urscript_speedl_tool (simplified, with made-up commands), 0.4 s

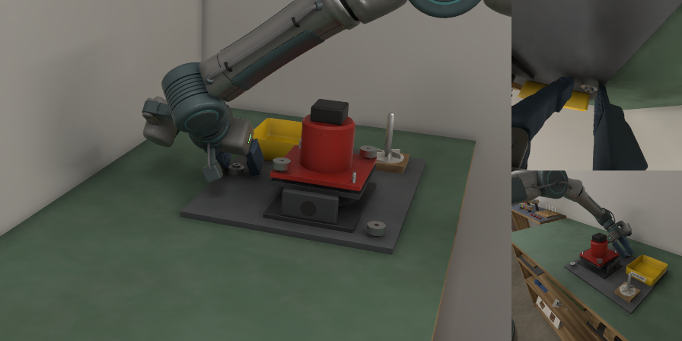R -27 457 1232, 20 64 74, -95 -5 30, 38. Camera 488, 1 36 93, 100 -4 0

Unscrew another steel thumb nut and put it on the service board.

speedl(in_tool([0.002, -0.001, -0.001, 0.00, -0.01, 0.00]), a=5)
rq_move(254)
